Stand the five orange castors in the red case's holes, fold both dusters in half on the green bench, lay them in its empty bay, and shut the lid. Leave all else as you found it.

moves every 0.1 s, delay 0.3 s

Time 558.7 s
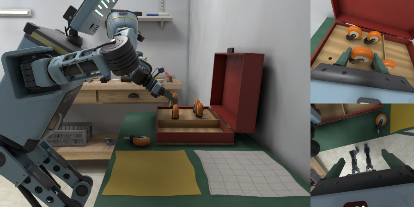C512 R464525518500600499502499400110e473506452 L524563565583556499499501400063e468515640

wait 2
L499500500
L499501500
L499503500
L500504500
L500504500
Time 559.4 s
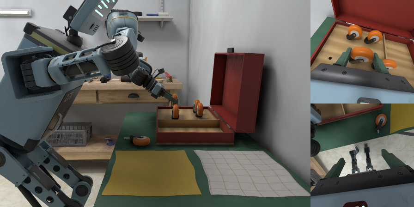C512 R464525518500600499502499400110e473506452 L524564566583556500499501400063e468515640

L500503500
L500503500
L500503500
L500502500
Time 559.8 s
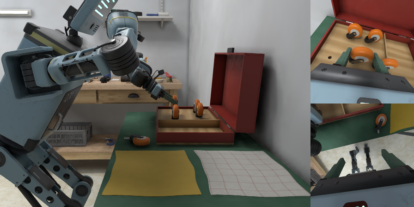C512 R464525518500600499502499400110e473506452 L524566566583556500499501400063e468516640

L500503500
L499504500
L499504500
L500504500
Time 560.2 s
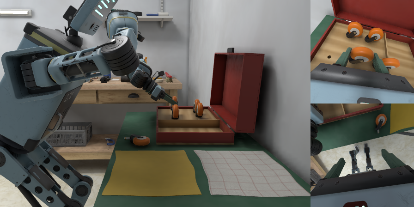C512 R464525518500600499502499400110e473506452 L524567566583556500499501400063e468517640

L500505500
L500505500
L500505500
L500505500
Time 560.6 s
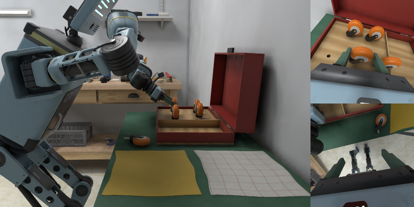C512 R464525518500600499502499400110e473506452 L524569566583556500499501400063e468519640

L500505500
L500504500
L500502500
hold
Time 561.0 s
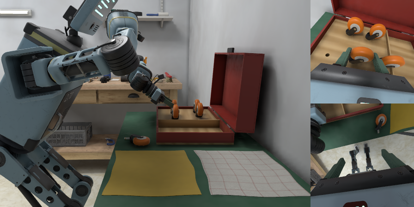C512 R464525518500600499502499400110e473506452 L524571566583556500499501400063e468520640

hold
L500501500500500500516
hold
L500501500
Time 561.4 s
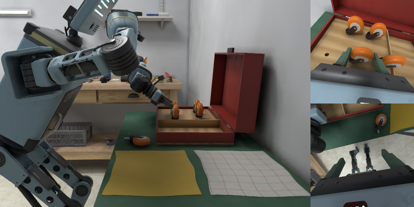C512 R464525518500600499502499400110e473506452 L524572566583555500499501400063e468521640

hold
R502502498500499501462 L499498500e500496501
R505506493499498503500e497501491 L497493500e500493501
R510512486498497507500e492498481 L493486501e499490501
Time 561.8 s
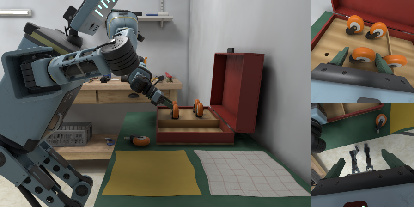C512 R464525518500600499502499400110e473506452 L524573566583555500499501400079e468521640

R515519478497496511500e488497474 L489479502500500501500e497486505
R519528472497494514500e486498471 L484474508500500504500e494482511
R522535468496492516500e486498474 L478473517500500507500e488479521
R522539467496492516500e488496481 L473475527500500511500
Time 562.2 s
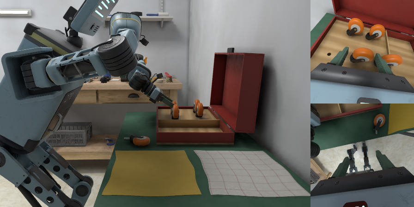C512 R468530513490599496507497400072e470506445 L521567566583556500499501400079e468517641

R522542468497492516500e491496487 L468478537500499515500
R521544469498493515500e496495496 L464481543500499518500
R520544471498494514500e501501501 L462484545500500520500
R518542475498494512500e506512505 L462486547499500520500
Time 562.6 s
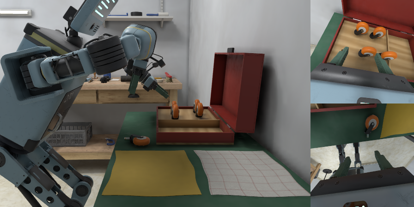C512 R476545500469594490518495402072e465505437 L512557575575566500499501400079e463510649

R514541480498495510500 L461488548499499520500
R509534486499497507500 L460489548500499521500
R505524492500498503500 L460490548501499521500
R502516497500499501500 L459492549500499521500
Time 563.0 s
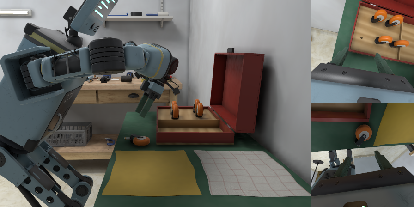C512 R485566488449584483528498404072e466509437 L493549598551586500500500400079e441504671

R501509499 L459494549500500521500
R500504500 L461496546500500520500
L466497541500499518500
L473498533501499514500
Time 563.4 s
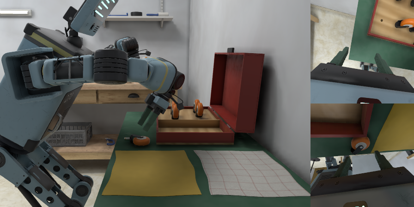C512 R486573485446583482530499405072e467514438 L478546616526597500501500400079e427507680

L481499523501499510500
L489500513501500506500
hold
L500501501500500501500
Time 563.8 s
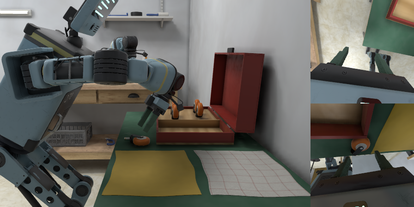C512 R486574485447583482530499405072e467514437 L464544632503600500502500400079e413512686

hold
L500500500
R500503500
R498508499e500500500
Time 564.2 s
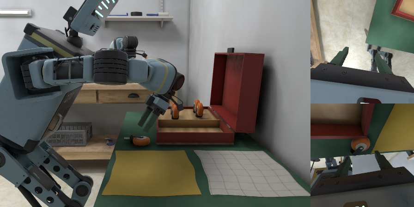C512 R486574485447583482530499405072e467514437 L462544634500600500502500400079e411513686

R497515498
R496522498
R496526498
R498524499
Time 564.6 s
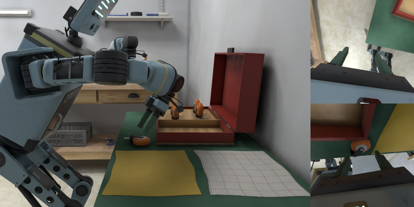C512 R485576485447583482530499405072e467514437 L462544634500600500502500400079e411513686

R499517500
R499510500
R500504500
hold
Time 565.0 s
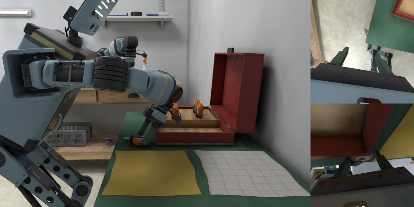C512 R484586485447583482530499405072e467519437 L462544634499600500502500400079e411513686

hold
R500500500500501501480
R500501500
R500501500500500500500
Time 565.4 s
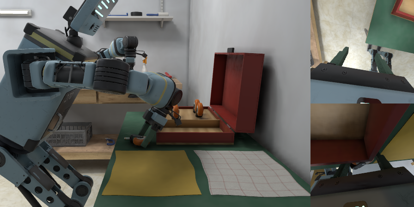C512 R484588485447583482530499405072e468521437 L462544634500600500502500400079e411513686

hold
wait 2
R500496500
R500490501
R502480503501500499500e499488499
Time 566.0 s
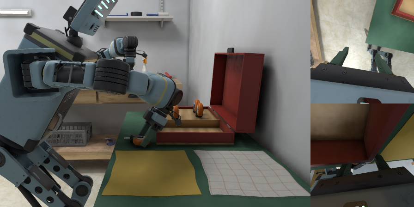C512 R484588485446582483529499404063e468521438 L462544634500600500502500400079e411513686

R503473507502499497500e500484501
R506466516504498494500e501481504
R510462525506497492500e502480507
R514461534509496488500e503480510
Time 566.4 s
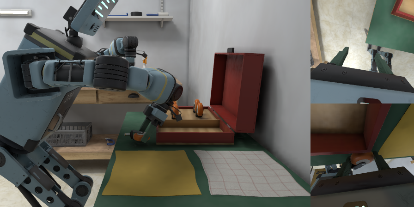C512 R485581486448584484530500405063e467516437 L462544634499600500502500400079e411513686

R517464541511494485500e504481513
R519465546511494483500e505480517
R520468549511494482500e505481519
R521471550512493481500
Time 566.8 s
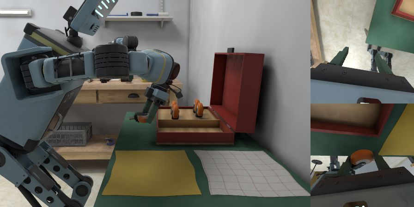C512 R490566498461592490535505406063e468510439 L463544634500600500502500400079e411512686

R523474552512492480500
R523478554512492479500
R524481556511492477500e506490525
R524486557511492476500e505490525
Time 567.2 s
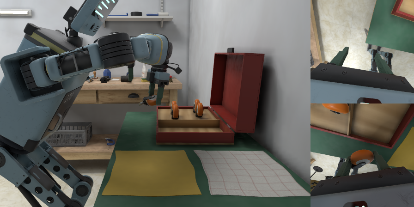C512 R500552522493600506548509413063e471501450 L462544634500600500502500400079e411513686

R524490558510492476500
R524496558509492475500
R524500559509492475500
R523506558509493475500
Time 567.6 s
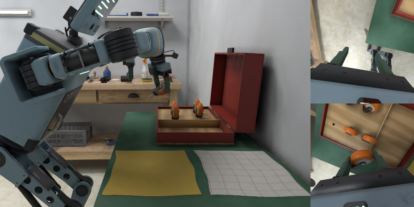C512 R509546544521596520559504420063e473498459 L462544634500600500502500400079e411513686

R523512555508494475500
R521517552507494476500
R518521547506495478500
R514523537504496482500
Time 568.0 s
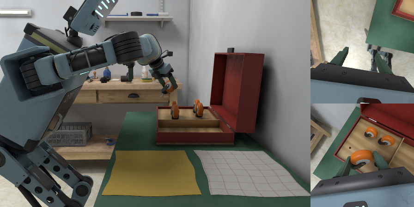C512 R520547569551579535567490426063e476499473 L462544634500600500502500400079e411513686

R510524527503497487500
R506522515502499492500
R503518506
R501513501500500499500
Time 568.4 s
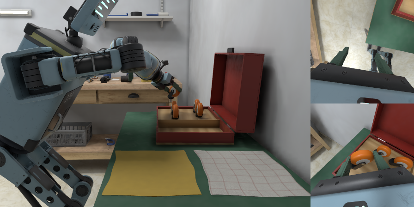C512 R527557589569556545567474430063e478511490 L462544634500600500502500400079e411513686

R500507499
R500503499
hold
hold
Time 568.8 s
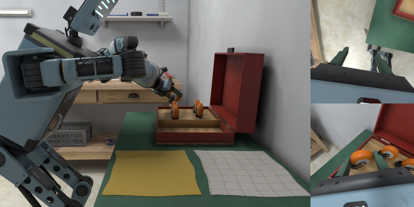C512 R528562591571554546566473430063e478515492 L462544634500600500502500400079e411513686

hold
R500500499
R501500498
R501501497501500499500
R501503497
R501504498
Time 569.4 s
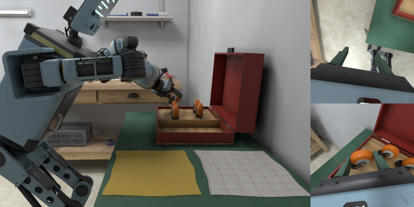C512 R528563590571554546566473430063e478516492 L462544634500600500502500400079e411513686

R500504499
R500504500
R500504500
R500503500
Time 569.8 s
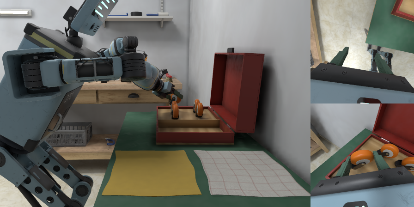C512 R529564589571553546566473430063e478517491 L462544634500600500502500400079e411513686

R500503500
R500503500
R500503500
R500504500
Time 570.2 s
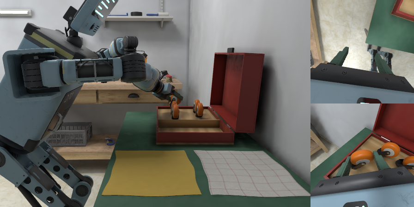C512 R529566589571553546566473430063e478518491 L462544634500600500502500400079e411513686

R500505500
R500505500
R500505500
R500505500
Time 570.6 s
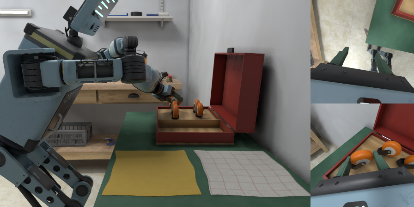C512 R529568589571553546566473430063e478519491 L462544634500600500502500400079e411513686

R500505500
R500505500
R500504500
R500502500
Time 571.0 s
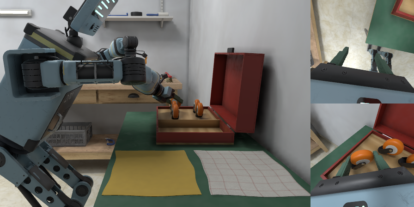C512 R529570589571553546566473430063e478521491 L462544634500600500502500400079e411513686

hold
hold
R500502500499500500516
hold
hold
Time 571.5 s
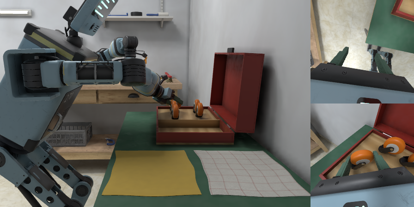C512 R529571589571553546566473430063e478522491 L462544634500600500502500400079e411513686

hold
R499497500
R497493499
R495487497501501500500
R491481494501501501500
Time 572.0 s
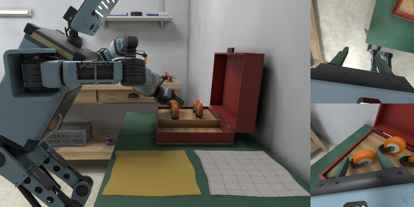C512 R529572589571553546566472430079e478521492 L462544634500600500502500400079e411513686

R486477490503503504474 L500500497500502500474
R480475486505507508500 L500500492500505500500
R473476482509511514500 L499500484499511501500e509491496
R467479478512515518500e500488481 L499500476499518502500e516488494
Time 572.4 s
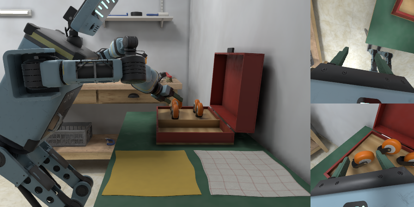C512 R526565588571553546565474429079e479517488 L462544634500600500501500400078e411512686

R463483475514519521500 L500499467499524502500
R463486474514521523500 L501500459498529502500
R464489474514522524500 L502502455497533502500
R465491474514523523500 L504503454497533502500
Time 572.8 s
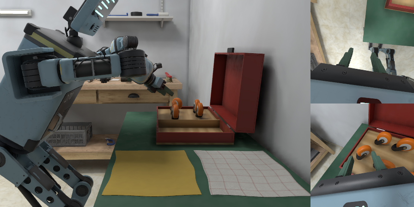C512 R515556581568560542556495418053e479513482 L462544627498600499485499401053e415509685

R466492473513525522500 L506504454497533502500
R467494473511526522500 L508505454496533502500e539491472
R469495474510526521500 L511506455495533502500
R470496474510527521500 L513507455495533501500
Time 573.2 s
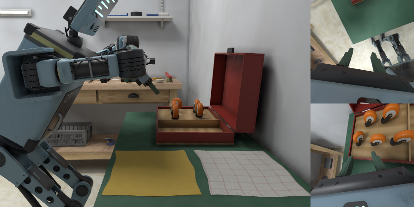C512 R499551569558573536523528407053e478513474 L463545608494600498442495419053e432504677

R471498473509528520500 L514509454495533501500
R474500473508529519500e498501489 L516509454495533501500
R475500474507530519500e498501490 L518510454494533501500
R476501473506530519500 L520512454494533501500
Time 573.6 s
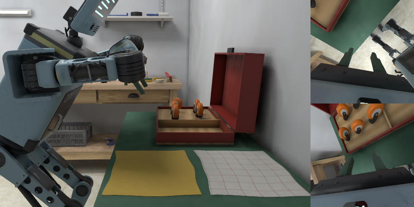C512 R483548556545585528469544415053e478515468 L468548586489599495407488464053e453503659

R477504473504530518500e497497486 L522514454494533500500e526512459
R479504473503531516500e495488483 L524514454493533500500e523512456
R480505474502531515500e495493484 L525515455493532500500e519515456
R481507474501532515500e496500484 L527516455492532499500e515516456
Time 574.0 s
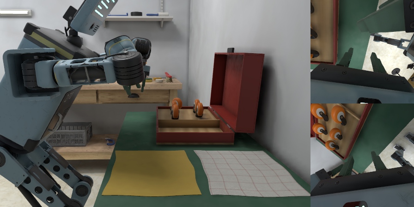C512 R473548546533592521430538439053e477516464 L475552568485599494401485508053e464506646

R483508473499532515500 L529517456492531499500e513517453
R485509473498532514500 L530518458492530499500e510516451
R486510473497532512500 L529517461493528499500e505512454
R487512473496532511500 L526515467494524499500
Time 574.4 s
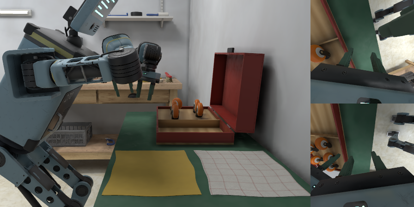C512 R464551533517598511403518487053e475514454 L488560545481598492421490561053e474515620

R489514473495533511500 L520512475495518499500
R491515473493533510500 L514507484496512499500
R492516474492532509500 L509504492498506499500
R494517474491532509500 L504502497499502499500
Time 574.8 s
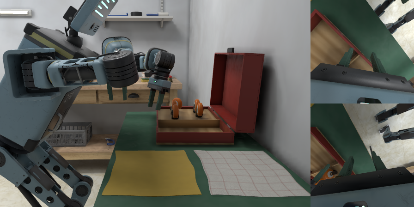C512 R458554522504600502404503529053e473516448 L498567530477597491448496585053e476519604

R496517475491530508500
R497516478491526506500e491504484 L501500501500500500500
R498512483493520505500
R498508489495514503500
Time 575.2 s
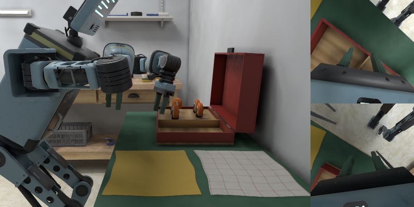C512 R454561510488599493430497571053e469519439 L502569526477597490459499591053e475520597

R499505494497508502500
R500502497
L500500500
hold
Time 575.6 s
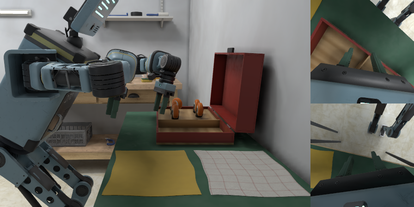C512 R453567502477597488457501590053e465522433 L502569526477597490459500591053e475521598

hold
B501499499
B503496497
B506492493
B509487489
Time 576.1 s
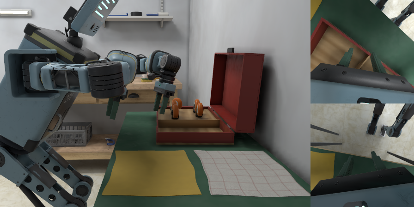C512 R453567502477596488458501591053e465522433 L502569526477597490459500591053e475521598

B512483486
B515479483
B518476479
B520473476
